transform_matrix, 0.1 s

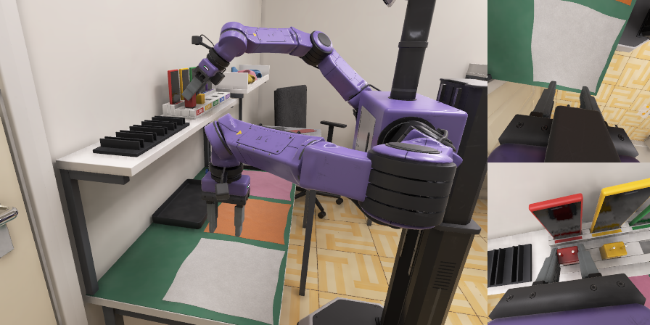R 654 -24 1122, 66 -1 -75, -1 -100 0, 35. L 454 315 882, 1 0 -100, -100 2 -1, 48. Base. Camera 310 873 1254, 18 -92 -35, -98 -19 2
right matrix: 0.752 -0.013 0.658 0.654 -0.012 -1.000 -0.007 -0.024 0.659 -0.002 -0.753 1.122; gripper: 0.035
left matrix: -0.019 -1.000 0.008 0.454 -1.000 0.019 0.002 0.315 -0.002 -0.008 -1.000 0.882; gripper: 0.048
base: 0.000 0.000 0.000

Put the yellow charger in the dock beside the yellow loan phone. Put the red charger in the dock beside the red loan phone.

right matrix: 0.753 -0.013 0.658 0.653 -0.011 -1.000 -0.007 -0.024 0.658 -0.002 -0.753 1.116; gripper: 0.000
